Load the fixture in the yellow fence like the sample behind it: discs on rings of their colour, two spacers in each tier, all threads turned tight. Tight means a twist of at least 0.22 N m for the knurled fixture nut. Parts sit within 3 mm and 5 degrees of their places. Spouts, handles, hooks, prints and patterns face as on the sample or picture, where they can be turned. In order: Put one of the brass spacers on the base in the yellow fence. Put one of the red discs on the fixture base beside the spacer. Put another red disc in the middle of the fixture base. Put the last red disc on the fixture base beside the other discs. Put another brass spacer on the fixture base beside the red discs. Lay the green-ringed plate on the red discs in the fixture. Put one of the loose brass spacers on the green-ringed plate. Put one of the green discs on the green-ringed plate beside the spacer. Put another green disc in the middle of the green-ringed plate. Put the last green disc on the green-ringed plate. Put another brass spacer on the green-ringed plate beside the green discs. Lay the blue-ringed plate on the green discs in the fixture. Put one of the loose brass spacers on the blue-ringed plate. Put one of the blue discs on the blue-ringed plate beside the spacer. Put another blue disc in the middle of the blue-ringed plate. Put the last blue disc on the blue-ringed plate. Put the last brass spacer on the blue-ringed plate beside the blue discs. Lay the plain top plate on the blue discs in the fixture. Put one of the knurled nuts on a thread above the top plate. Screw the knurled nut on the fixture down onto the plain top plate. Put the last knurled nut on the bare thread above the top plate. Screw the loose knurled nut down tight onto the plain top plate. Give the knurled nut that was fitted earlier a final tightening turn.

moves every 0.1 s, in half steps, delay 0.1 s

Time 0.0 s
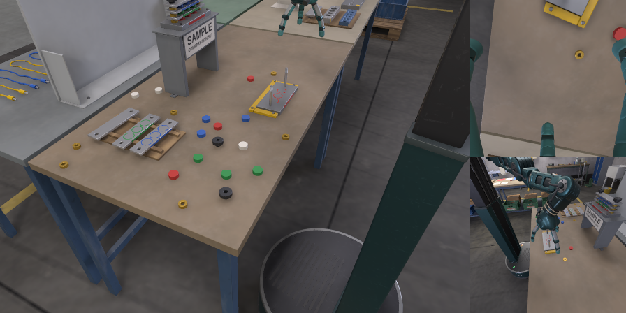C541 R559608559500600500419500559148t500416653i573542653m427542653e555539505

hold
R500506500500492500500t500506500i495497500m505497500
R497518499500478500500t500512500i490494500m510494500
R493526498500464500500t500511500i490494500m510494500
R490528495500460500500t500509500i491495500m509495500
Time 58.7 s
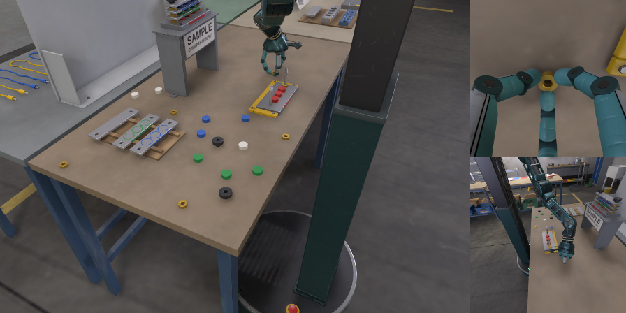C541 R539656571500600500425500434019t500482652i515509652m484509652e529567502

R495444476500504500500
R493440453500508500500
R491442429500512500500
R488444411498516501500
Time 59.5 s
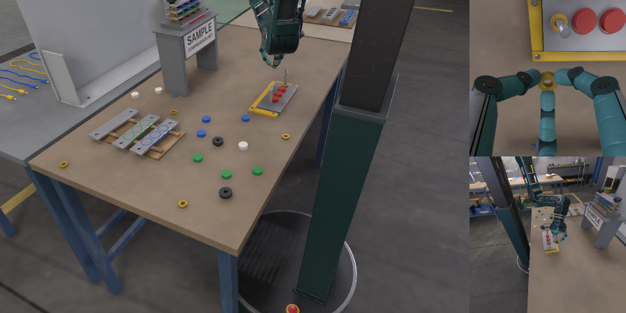C541 R535634544500600501415500447019t500482652i515509652m484509653e529583472

R484464389498520501500
R483468387498520501500
R483472387497520499500
R484478389497520499500
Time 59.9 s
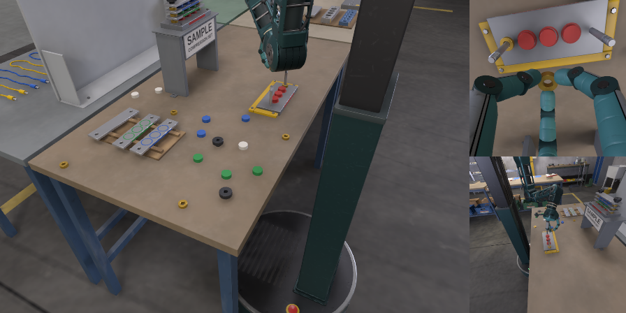C541 R531627521500600501409500460019t500482652i515509652m484509653e531586454

R487486407500518500500
R491498431500514500500
R496504461
R499504485
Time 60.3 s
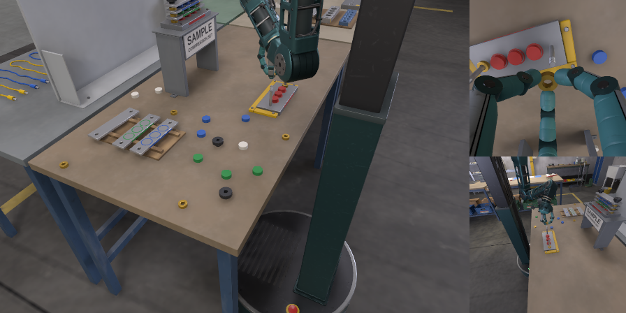C541 R529625504500600501405501470019t500482652i515509652m484509653e535586440

hold
R498500501498500501500
R500500500
hold
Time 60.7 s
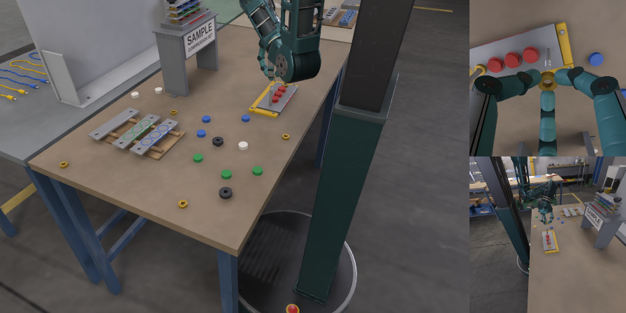C541 R529625503500600500405500470019t500482652i515509652m484509653e536586439

R500512500
R499528498
R501538497
R502534499
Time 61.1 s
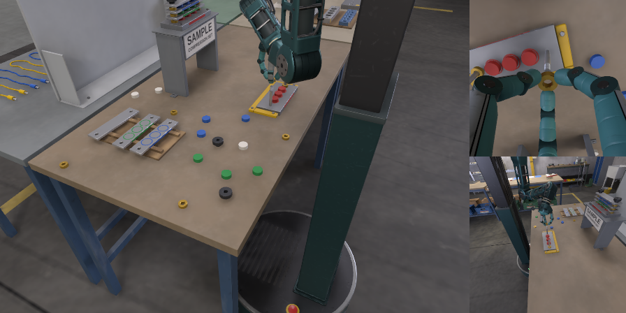C541 R529629503500600500405500470019t500482652i515509652m484509653e536586439

R500528500
R500524500
R500532500
R500546500
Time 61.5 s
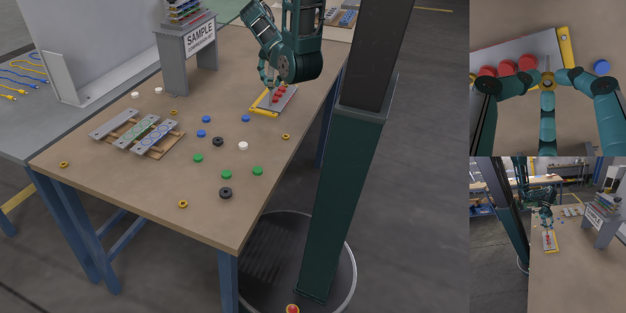C541 R529635503500600500405500470019t500482652i515509652m484509653e537586437

R500560500
R500566500t500504498
R500560500t500502499i497498498m503498498
R500544500t500499500i501500500m499500500
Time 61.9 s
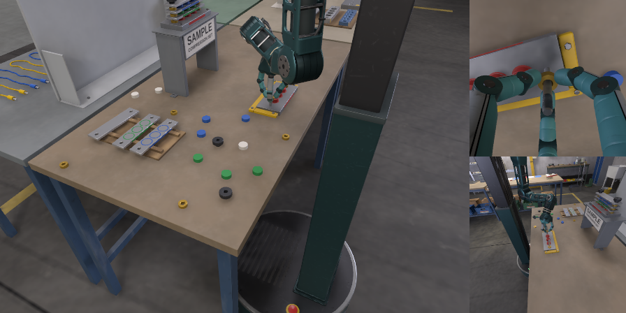C541 R529647503500600500405500470019t500482652i515509652m484509653e537586437

R500526500
Rt500498500i501501500m499501500
Rt500498500i502501500m498501500
R500500500t500497500i503502500m497502500
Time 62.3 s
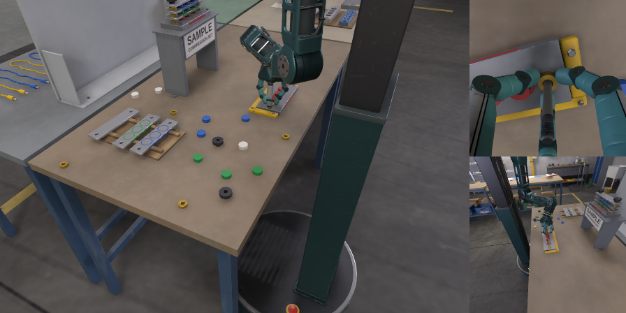C541 R529652503500600500405500470023t500480652i517510653m483510653e537586437

Rt500496500i504502500m496502500
hold
hold
R500486500t500499500
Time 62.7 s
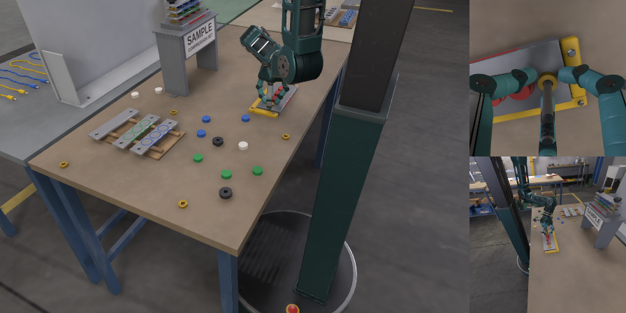C541 R529652503500600500405500470031t500476652i520512653m479512653e537586437

R500466500
R500440500
R500418500
R496418500
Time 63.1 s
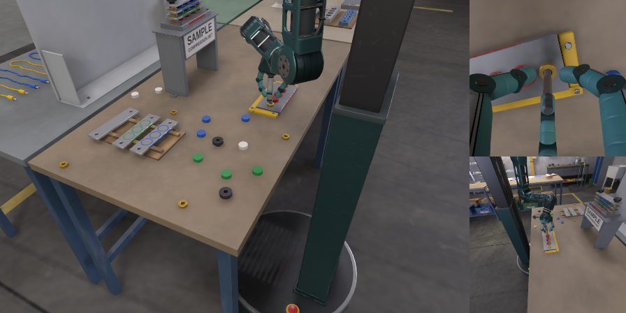C541 R529643503500600500405500470032t500476652i521512653m479512653e537586436

R490436502500496500500
R472460504500486500500t500494500i505503500m495503500
R451480505500474500500t500489500i510506500m490506500
R432494506498466501500t500484500i514508500m486508500
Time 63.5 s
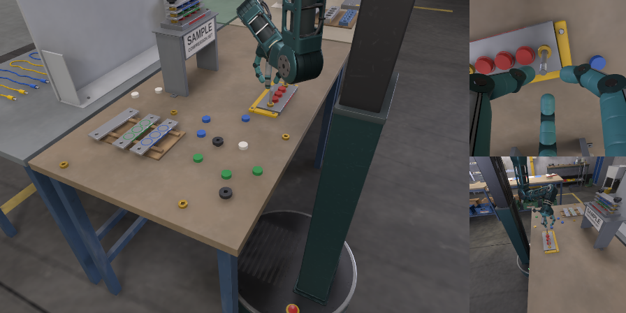C541 R525631503500600501407500464037t500473653i523513653m477513653e537586438

R420500504498462501500t500483500i516509500m484509500
R412502503500462500500t500486500i513507500m488507500
R410504499500462500500t500492500
R405504497500460500500
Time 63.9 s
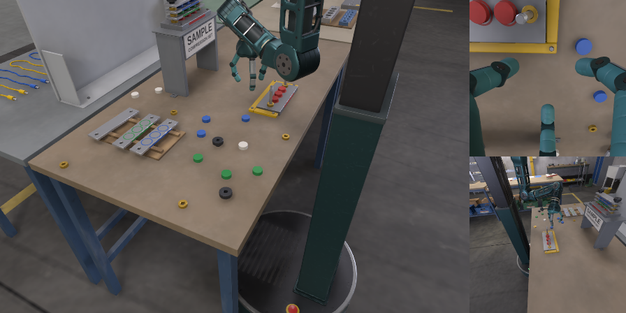C541 R508631504501600500419501441075t500454653i539523653m461523653e536586443

R402506494499460503500
R398506489499462503500
R394508484499462503500
R390508479501462502500
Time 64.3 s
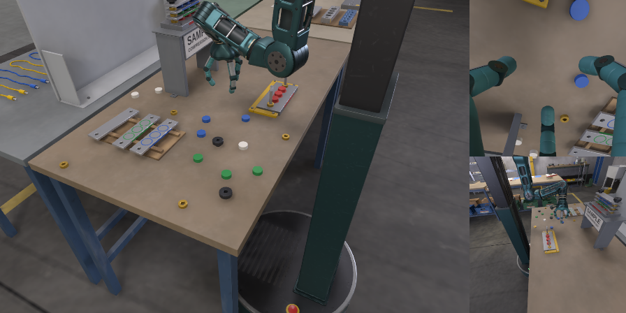C541 R488633502501600500439500421079t500452653i541524653m459524653e530586449

R388508475501464502500
R391508470500466500500
R394510467498468501500
R394510463499470503500
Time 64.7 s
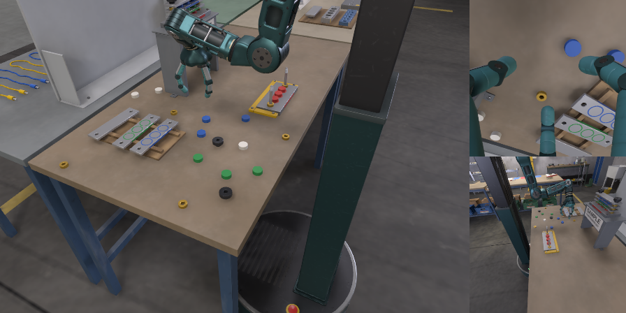C541 R465634497501600500461501408079t500452653i541524653m459524653e519585454

R395510460499472503500
R398510455501472502500
R398510450500474500500
R401512447498474501500
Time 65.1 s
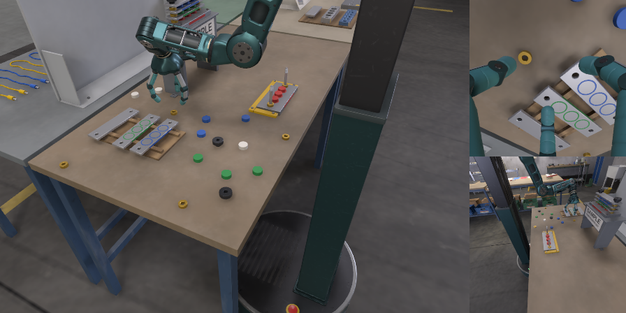C541 R444637488501600501481501402079t500452653i541524653m459524653e506582455

R404512444499476503500
R409514440499478503500
R413514438501478502500
R429516447500482500500
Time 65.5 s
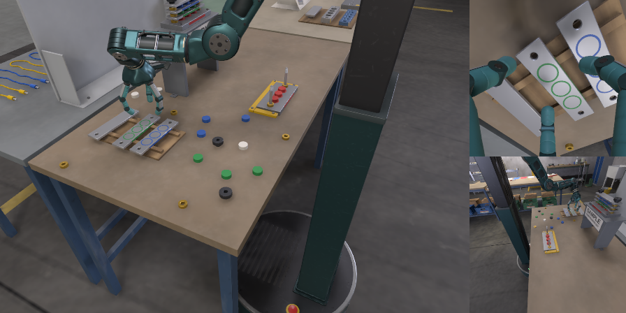C541 R424640476501600500498500400079t500452653i541524653m459524653e491576452

R451516461500488500500
R475512477498494501500
R490506491
hold
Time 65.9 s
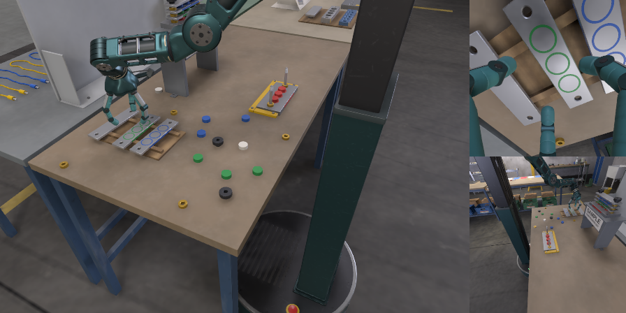C541 R415642469501600500505500400079t500452653i541524653m459524653e480568449

hold
R503500501
hold
hold
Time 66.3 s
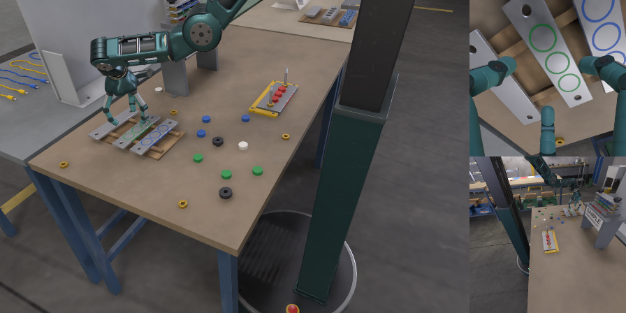C541 R415642469500600500505500400079t500452653i541524653m459524653e480568449

hold
R501512502
R500524500
R500534500501500502500
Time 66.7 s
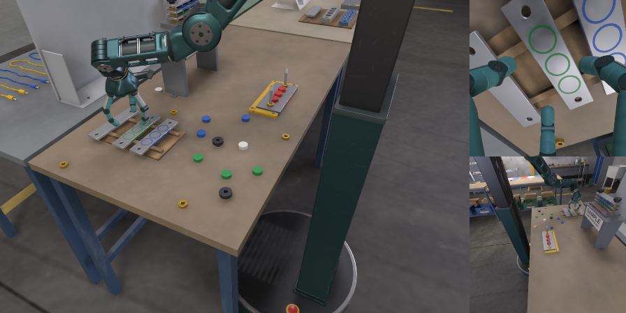C541 R415644469501600500505500400079t500452653i541524653m459524653e480568449

R500538500t500503500i497499500m503499500
R500532500t500505500i496497500m504497500
R498522501t500505500
R500512500t500505500i495497500m505497500
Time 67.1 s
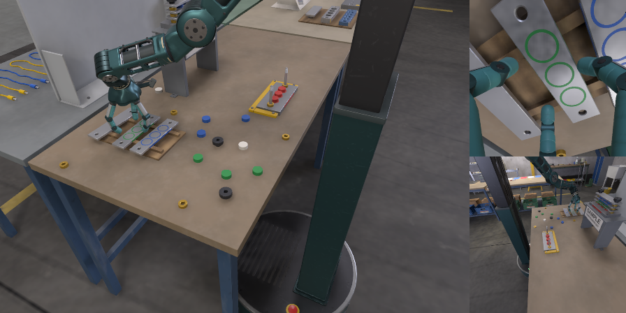C541 R415651469500600500505500400073t500455653i539523653m461522653e477566449

R500504500t500505500i499500500m505497500
Rt500505500m505497500
Rt500505500m505497500
Rt500506500m505497500
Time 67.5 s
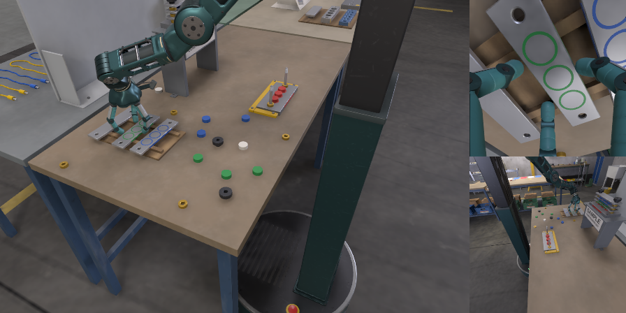C541 R415652469500600500505500400064t500461653i538522653m467519653e475565450

R500502500t500506500m505497500
R500504500t500506500m505497500
R500508500t500506500m505497500
R500510500t500506500m502499500
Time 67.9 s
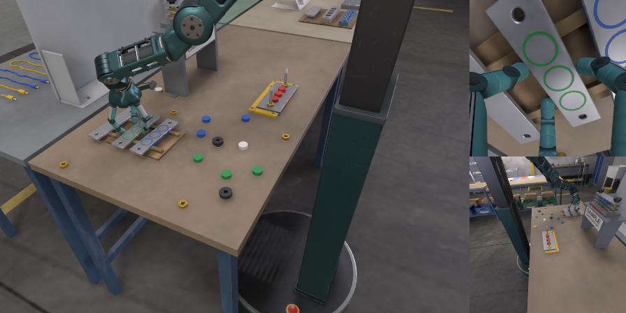C541 R415652469500600500505500400056t500468653i538522653m472516653e475564450

R502510499t500503499i496498499m504498499
Rt500507497i488493497m510494496
R500504500t500512495i480489495m517490493
R500504500t500513495i479488494m517490492
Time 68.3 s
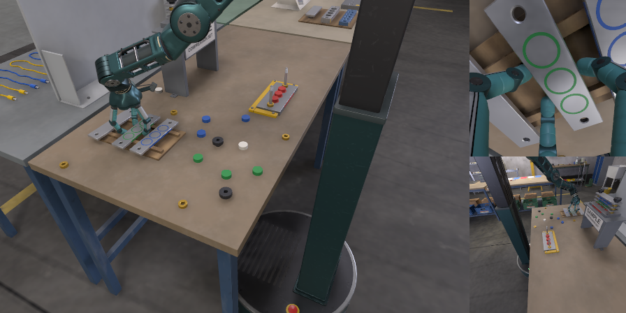C541 R415654469500600500505500400050t500472652i538522652m476514652e473563450

Rt500513495i477486493m517490492
Rt500510496i478487494m514492493
Rt500509497i479487495m512493495
R500498500t500507497i480488495m511495495
R500488500t500507498i481488495m510495496
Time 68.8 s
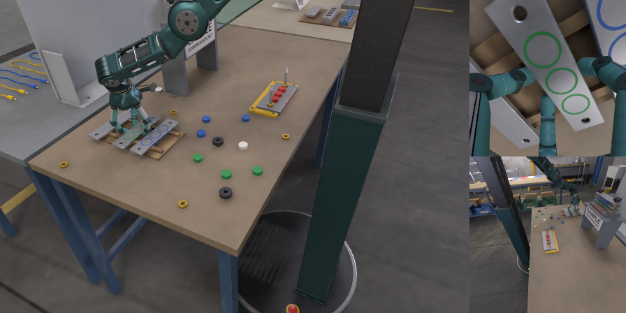C541 R415654469500600500505500400046t500476651i539522652m479512651e472562450

R500474500t500506498i481488495m510496496
R498456501i481488495m509496496
R498444501i482489496m510494496
R500448500i482490496m509495496
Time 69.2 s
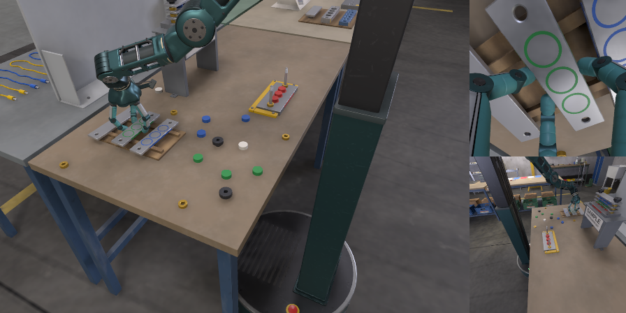C541 R415650469500600500505500400046t500476651i539523653m479512651e477566449

R502456499t500505498i483490496
R500474500
Ri483490496m507496497
Rt500504498i484491496
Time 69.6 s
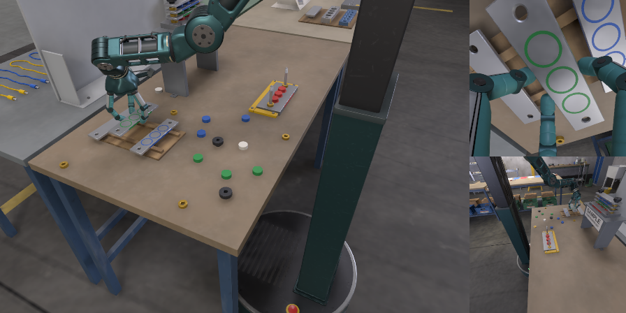C541 R415642469499600500505500400046t500476651i540523653m480512651e481569449

hold
B499500500
B492500500
Rt500505498i482490496m508495496 B480500500
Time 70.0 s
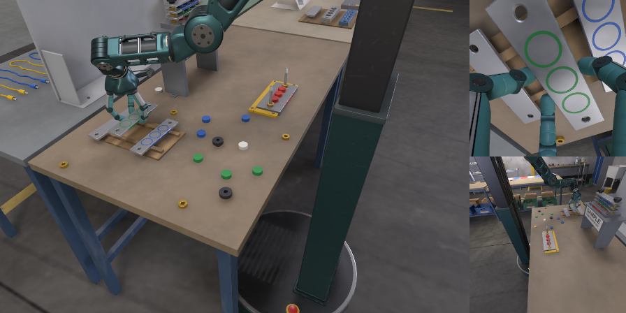C541 R415642469500600500505500400046t500476651i540523653m480512651e481569449

Rm509495496 B465500500
B451500500
B442500500
B438500500
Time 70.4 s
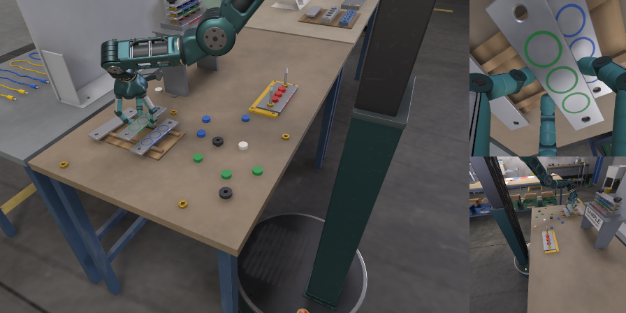C541 R425642464500600500505500400046t500476651i540523653m480512651e492569443

B438500501
B441500501
B449500501
B461500500
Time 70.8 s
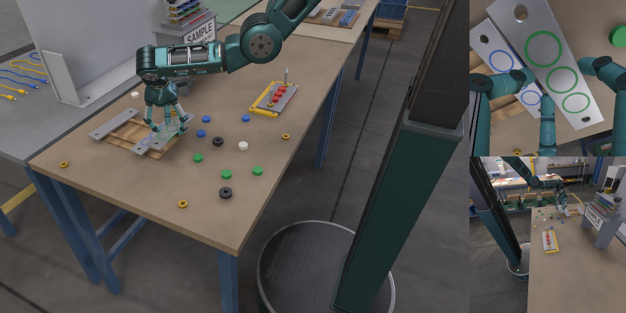C541 R449641451499600500506500400046t500476651i540523653m480512651e515569432

B475500500
R496500501499500498500
hold
hold
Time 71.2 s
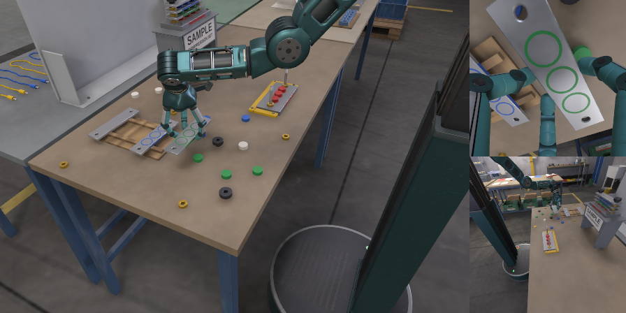C541 R461641446499600500506500400045t500476651i540523653m480512651e525569427

hold
hold
hold
R516484509
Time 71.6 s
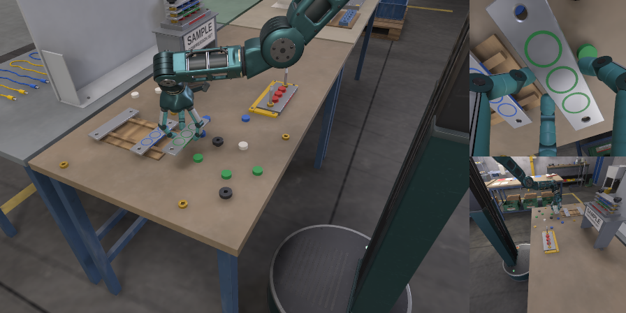C541 R459642447500600500506500400045t500476651i540523653m480512651e524569427

R527478526
R543476548
R560476563
R575474570
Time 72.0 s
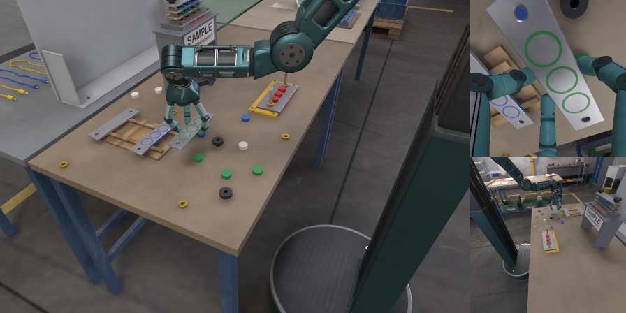C541 R464639451500600500506500400045t500476651i540523653m480512651e531573429

R578476573
R579478575
R575480577
R575482575
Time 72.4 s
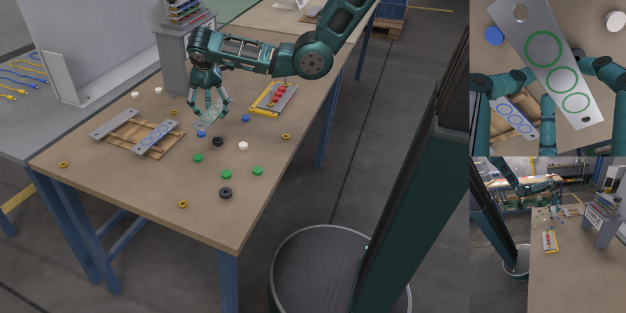C541 R479635466500600500506500400045t500476651i540523653m480512651e544580433

R575484575
R577484576
R579484575
R577486574
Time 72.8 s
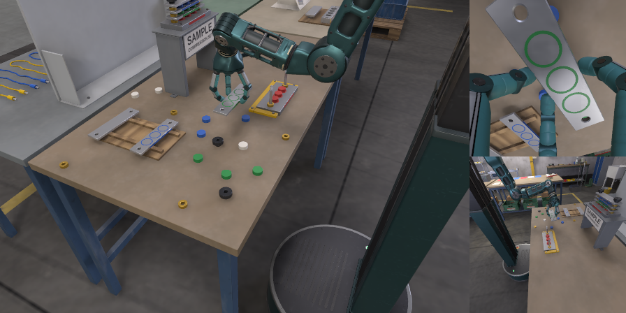C541 R495632482500600500506500400045t500476651i540523653m480512651e555583436

R577488576
R575488577m508495496
R575488577
R577488576
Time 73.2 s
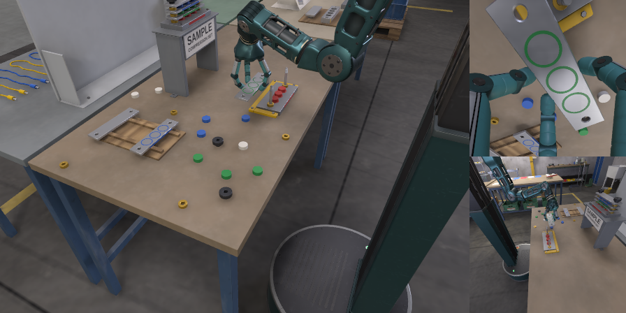C541 R511630498500600500506500400045t500476651i540523653m480512651e561584438

R577490574
R574492573
R569496566
R554500553
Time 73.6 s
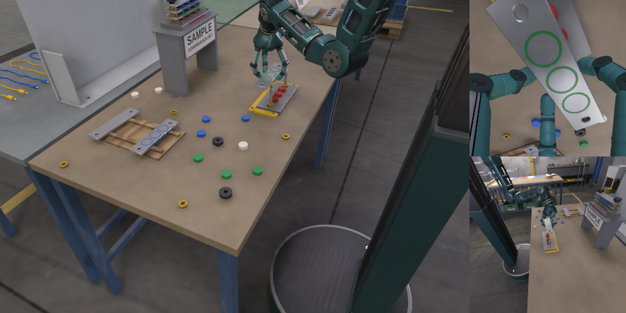C541 R526628513500600499506499400045t500476651i540523653m480512651e565584442

R537504535
R517502517
hold
hold
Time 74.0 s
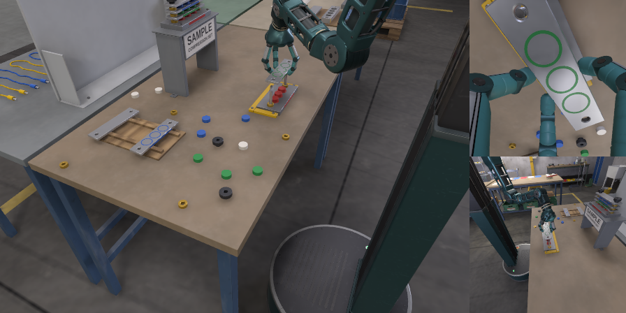C541 R535629521500600500506500400045t500476651i540523653m480512651e566583446

hold
hold
R498504501499500498500
R494510502498500494500
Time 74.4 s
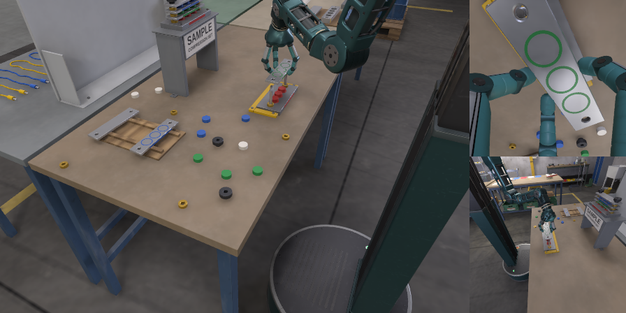C541 R535629521500600500506500400045t500476651i540523653m480512651e566583446

R493514503
R495516504499500496500
R498516501
R500512500
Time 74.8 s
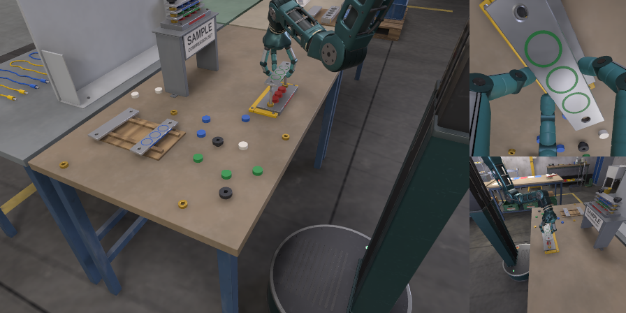C541 R534633522503600499506499400045t500476651i540523653m480512651e565583447

R500510500
R500510500
hold
hold
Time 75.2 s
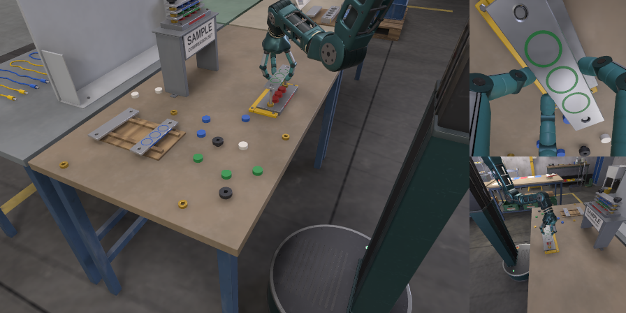C541 R534636522503600499506498400045t500476651i540523653m480512651e565583447

hold
hold
R501512497499500498500
R502526499
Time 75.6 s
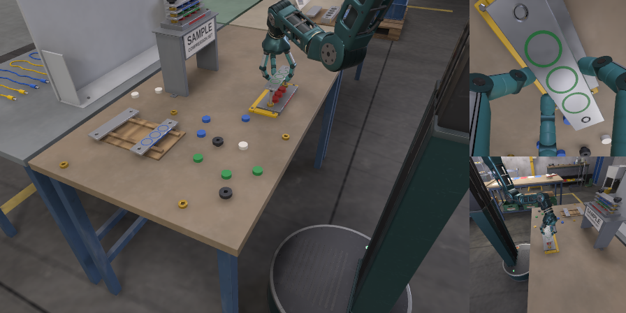C541 R534636522503600499506499400045t500476651i540523653m480512651e565583447

R502536499
R502538499
R501540497
R501540497
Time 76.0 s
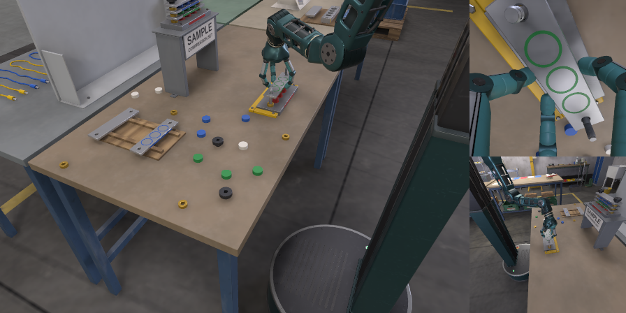C541 R534645522503600498506498400045t500476651i540523653m480512651e564583447

R499532498t500498500i487493497m501500499
R500520500t500485502i496498499m488507502
R500508500502500499500t500476502i502501500m479512502
Rt500477501i503502499m478513501
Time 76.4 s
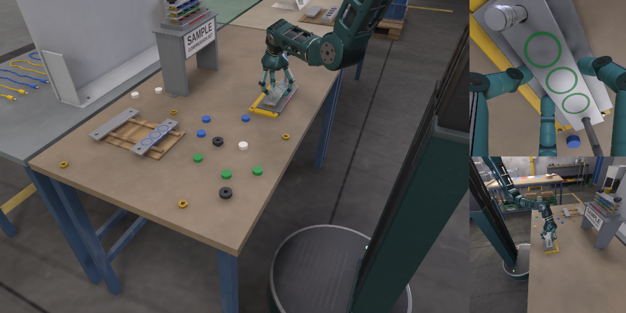C541 R534651522504600498506498400055t500468652i540523653m475515652e564582448

R499500498t500487500
Rt500496500i502501500m494504500
R500498500
R502480499501500504500
